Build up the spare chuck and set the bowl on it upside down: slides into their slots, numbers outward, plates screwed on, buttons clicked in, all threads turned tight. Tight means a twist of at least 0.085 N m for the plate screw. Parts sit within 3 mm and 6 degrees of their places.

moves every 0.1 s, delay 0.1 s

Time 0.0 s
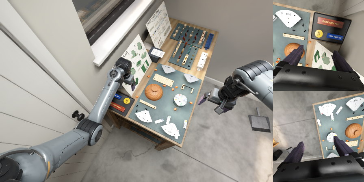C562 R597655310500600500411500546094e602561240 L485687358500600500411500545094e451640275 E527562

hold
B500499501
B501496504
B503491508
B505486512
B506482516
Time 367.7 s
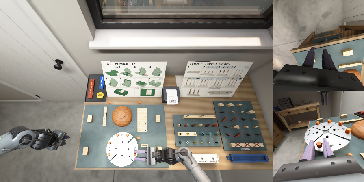C569 R493719226405530500499498600027e580645180 L388709248500600500540500592027e352583212 E500569

R500499500
R500493500
R500486500
R500478500
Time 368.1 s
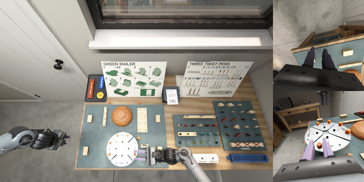C569 R493717226405530500499498600027e581644178 L388709248500600500540500592027e352583212 E500569

R500474500502499499500
R501478503511496496500
R502486507521493493496
R503496509530489490500
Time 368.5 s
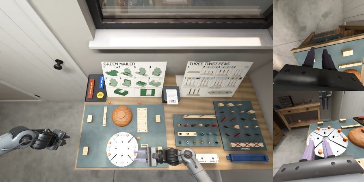C569 R493708227406534500495487599027e585641173 L388709248500600500540500592027e352583212 E500569

R503504511536485488500
R504507512538482487500
R504508513538480486500
R504509512537478485500
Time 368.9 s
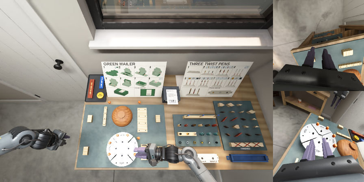C569 R495709232414551501467442574023e590640176 L388709248500600500540500592027e352583212 E500569

R505509512535477485500
R505508512534475486500
R505507513533473485500
R505508512531471485500
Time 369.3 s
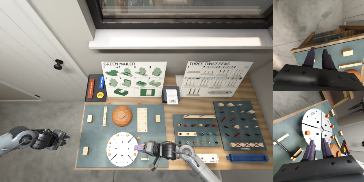C569 R497713238426568503434427518023e595640183 L388709248500600500540500592027e352583212 E500569

R505508512529470485500
R505508512528468484500
R505507512527467484500
R505507512524466484500
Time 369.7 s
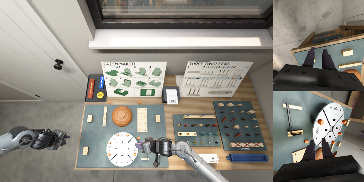C569 R499716243442581506426450455023e597641193 L388709248500600500540500592027e352583212 E500569

R506507512522465483500
R506507513520465484500
R505507511517467485500
R504512508512474489500
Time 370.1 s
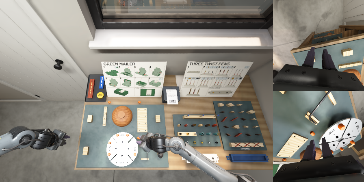C569 R501719249460591508455488412023e597642207 L388709248500600500540500592027e352583212 E500569

R502517505507483493500
R501519502504492496500
R500516500
R500510499500500500500
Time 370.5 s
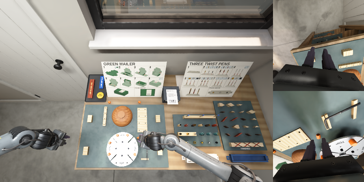C569 R502726250467594509475501403023e595643211 L388709248500600500540500592027e352583212 E500569

hold
hold
hold
R500505500
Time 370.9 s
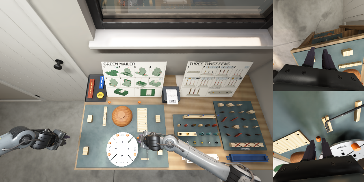C569 R502728250467594509475500403023e595643211 L388709248500600500540500592027e352583212 E500569

R501510500499501500500
R500514500
R500515500500501500500
R500512500
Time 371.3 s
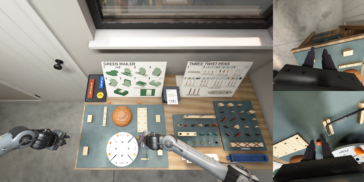C569 R502734250467594509473500404023e593644211 L388709248500600500540500592027e352583212 E500569

R501508500500500500477
hold
hold
hold
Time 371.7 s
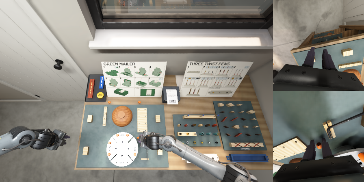C569 R502736250467594509473500404020e593644211 L388709248500600500540500592027e352583212 E500569

hold
hold
R499500499
R499493499
R499483499
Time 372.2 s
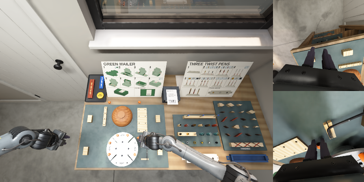C569 R502735250467594509473500404015e593644211 L388709248500600500540500592027e352583212 E500569

R501472501
R501465500502497500500
R498469499507488502500
R496479498513479503500
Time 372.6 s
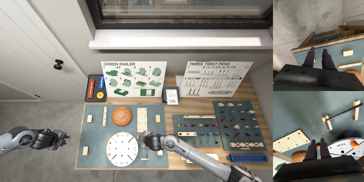C569 R502722250466594510477502403015e598641211 L388709249500600500540500592027e352583212 E500569

R495489498520470503500
R495495497526465503500
R495496497529463502500
R495496497531464500500
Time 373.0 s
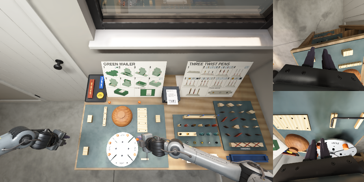C569 R500718249455587521522534408015e606636216 L388709248500600500540500592027e352583212 E500569

R494496497533465498500
R495497497534466497500
R495496497535467496500
R495496497536469494500
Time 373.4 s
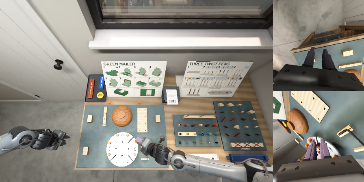C569 R498716248443574534561567458015e609634218 L388709248500600500540500592027e352583212 E500569

R495496497537471493500
R495496497538473492500e495503505
R495495496540475491500
R494495496540476490500
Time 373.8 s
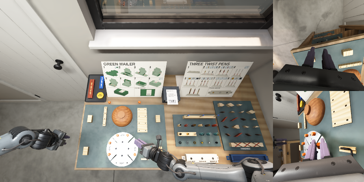C569 R496714246433559545573563526015e607635219 L388709248500600500540500592027e352583212 E500569

R495495496541479488500
R496496497540481488500
R496499496534485490500
R497502498526490492500
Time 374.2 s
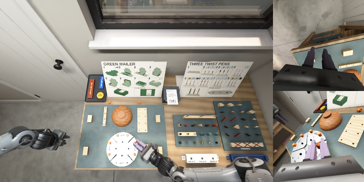C569 R494712245425541553564519575015e602638219 L388709248500600500540500592027e352583212 E500569

R498509498515495495500
R499515499506498498500
R500511500
hold
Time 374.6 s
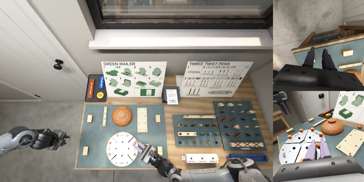C569 R493717244424534555558500581015e598641218 L388709248500600500540500592027e352583212 E500569

hold
hold
hold
R501501500500500501500
R502502500499500502500
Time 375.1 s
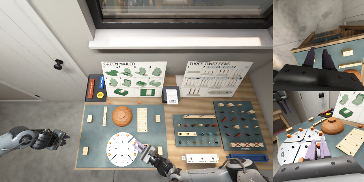C569 R493717244424534555559501581015e598641218 L388709248500600500540500592027e352583212 E500569

R501502500499500502500
R500502500
R500502500
R500504500
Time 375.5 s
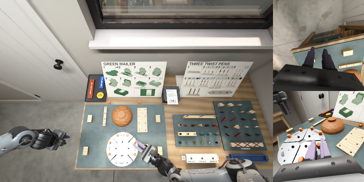C569 R493718244423533555559502581015e597641217 L388709248500600500540500592027e352583212 E500569

R500505500
R500505500
R500506500499500499500
hold
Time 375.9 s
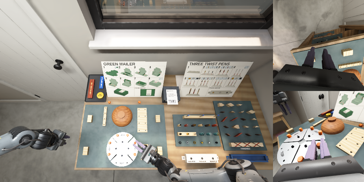C569 R493718244423532555559503581015e597641217 L388709248500600500540500592027e352583212 E500569

R500506500
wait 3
R500503500500500499500
R500501500500500500512
R500500500
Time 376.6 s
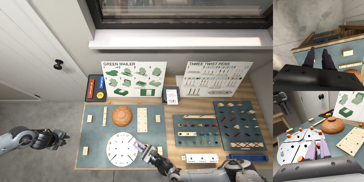C569 R493718244423531555559503581015e597641217 L388709248500600500540500592027e352583212 E500569

hold
hold
hold
hold
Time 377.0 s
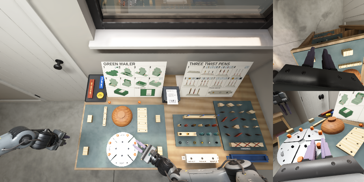C569 R493718244423532555559503581027e597641217 L388709248500600500540500592027e352583212 E500569

R500499500
R500493500
R500486500
R500479500e511492508
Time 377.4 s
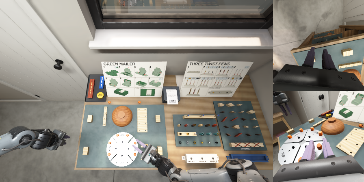C569 R493715244423532555559503581027e599640217 L388709248500600500540500592027e352583212 E500569

R503474500498501500500 L501501501
R513479497491503499500 L505502506
R527489493481506497500 L511504513499499500500
R542498490471510495500 L522508525
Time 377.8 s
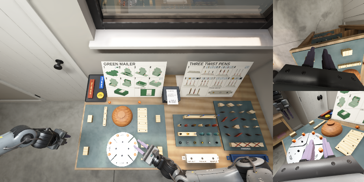C569 R499707242426542553563513577027e609633219 L390710251500600500539500592027e353586214 E500569

R552504487465515494500 L531511537500498500500e514531529
R557507484463519492500 L537512545500496500500
R558507483464522491500 L539513549500493500500
R559506485466525489500e527463499 L541514550500487500500
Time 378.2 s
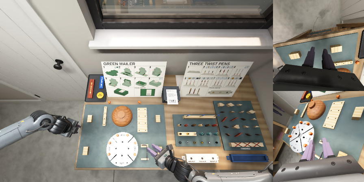C569 R523709236446575539583538541027e625617217 L405715270501600500533500594027e361601229 E500569

R559506484468527487500e522465502 L541514549500480501500
R557505484472528486500 L539513548500473501500
R555505483474528485500 L538513545500467500500
R552504484477527484500 L535513543501461500500
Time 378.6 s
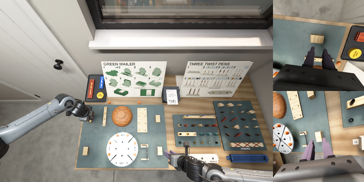C569 R548711228476596517596526488027e633603217 L423721291501600500494501600027e378615244 E500569

R550503487482526483500 L533512542501457500500
R539502489487520486500 L531511538500455500500
R524502493492513491500 L530510536500454501500
R512502497496506495500 L528509534500456501500
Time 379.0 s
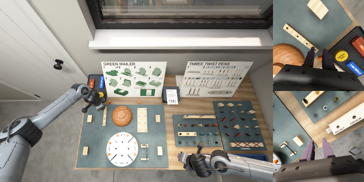C569 R565711224499600502590502456027e635600218 L437726308500600500433500574027e397624254 E500569

R504501499498502498500 L525509530500461500500
R499501500 L516510521501473500500
L508511511501486500500
L502508504
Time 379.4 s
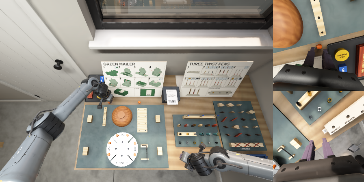C569 R566712224500600500589500454027e634600219 L445731318500600500408500540027e412627259 E500569

L500503501500499500500
hold
hold
L500505500
